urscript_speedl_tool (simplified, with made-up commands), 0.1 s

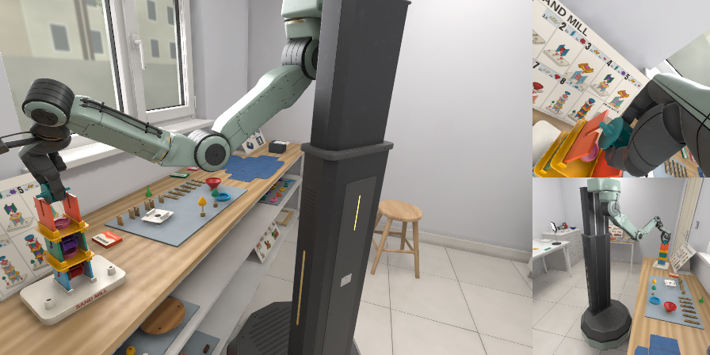R -511 293 648, 3 99 17, -83 -7 55, 16, tips 20 30 148, 21 76 150, 8 54 76, -14 51 67. Base. Camera 595, 1 35 94, 100 -4 0

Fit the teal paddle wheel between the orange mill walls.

speedl(in_tool([-0.005, 0.001, 0.015, 0.00, 0.00, 0.00]), a=5)
rq_move(252)
set_thumb([0.000, 0.000, 0.000])
set_index([0.000, 0.000, 0.000])
set_middle([0.000, 0.000, 0.010])
set_ring([0.000, 0.000, 0.000])
set_base([0.000, 0.000, 0.00])
